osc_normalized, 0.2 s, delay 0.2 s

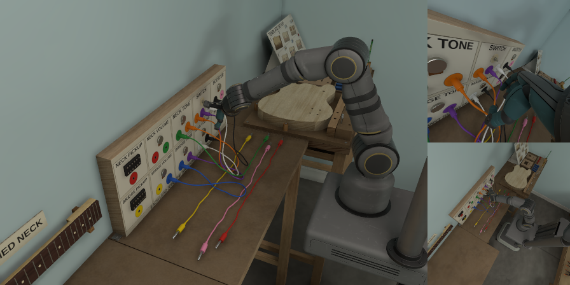R 555 -83 179, 37 2 -93, 35 -93 12, 24, tips 13 14 91, 13 65 91, 5 36 62. Base. Camera 75 902 797, 38 -76 -53, -90 -43 -2

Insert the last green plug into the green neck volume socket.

[-0.117, -0.178, -0.086, -0.143, 0.113, 0.130, 0.40, 0.000, 0.000, 0.000, 0.000, 0.000, 0.000, 0.000, 0.000, 0.000, 0.000, 0.000, 0.000]
